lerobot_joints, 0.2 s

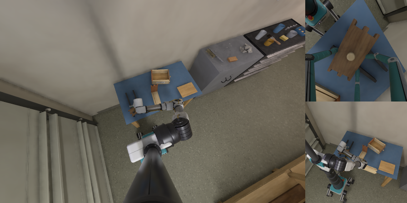R joints 33 28 -74 121 28 -90 63, 439 13 98, 24 14 -96, 93 26 27, 81, tips 0 -68 198, 28 22 198, -29 22 198. Torso joints 525. Base. Camera 27 -26 1223, 33 -14 -93, -38 -92 0
{"j1.pos": 33.4, "j2.pos": 28.3, "j3.pos": -74.1, "j4.pos": 120.8, "j5.pos": 27.6, "j6.pos": -90.0, "j7.pos": 63.0, "grip.pos": 46, "thumb_x.pos": 0.0, "thumb_y.pos": -68.2, "thumb_z.pos": 198.2, "index_x.pos": 27.8, "index_y.pos": 22.2, "index_z.pos": 197.8, "middle_x.pos": -29.0, "middle_y.pos": 22.2, "middle_z.pos": 198.1, "t1.pos": 524.6, "forward.pos": 0.0, "left.pos": 0.0, "turn_left.pos": 0.0}

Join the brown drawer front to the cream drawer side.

{"j1.pos": 31.6, "j2.pos": 38.2, "j3.pos": -79.9, "j4.pos": 128.4, "j5.pos": 9.5, "j6.pos": -74.9, "j7.pos": 51.2, "grip.pos": 38, "thumb_x.pos": 0.0, "thumb_y.pos": -32.8, "thumb_z.pos": 197.0, "index_x.pos": 31.0, "index_y.pos": -3.0, "index_z.pos": 195.3, "middle_x.pos": -35.7, "middle_y.pos": -0.2, "middle_z.pos": 197.1, "t1.pos": 524.7, "forward.pos": 0.0, "left.pos": 0.0, "turn_left.pos": 0.0}
